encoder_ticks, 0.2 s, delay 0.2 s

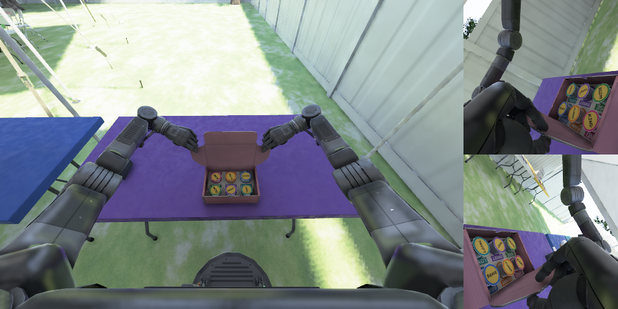R joints 60 22 -39 41 105 -101 -119, 535 -150 953, 8 50 -86, -57 73 37, 9, tips 15 30 124, 15 63 125, 6 43 74, -10 40 66, -21 39 59. L joints 58 26 -42 47 110 -98 -116, 528 162 955, 10 -50 -86, 54 75 -38, 0, tips 14 -38 122, 18 -54 122, 6 -44 71, -10 -40 63, -21 -39 57. Torso joints 364. Base. Head 0 49. Camera 75 1 1453, 65 0 -76, 0 -100 0
2729,2297,1607,2514,3243,894,699,9,15,30,124,15,63,125,6,43,74,-10,40,66,-21,39,59,2712,2349,1567,2581,3305,933,729,0,14,-38,122,18,-54,122,6,-44,71,-10,-40,63,-21,-39,57,364,0,0,2048,2048,2601

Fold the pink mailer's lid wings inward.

2591,2411,1642,2813,3256,1123,940,13,16,28,124,16,66,126,6,43,74,-10,40,66,-21,39,60,2585,2464,1600,2852,3311,1173,945,21,16,-21,126,14,-71,126,6,-44,74,-10,-40,66,-21,-38,59,364,0,0,2048,2049,2601
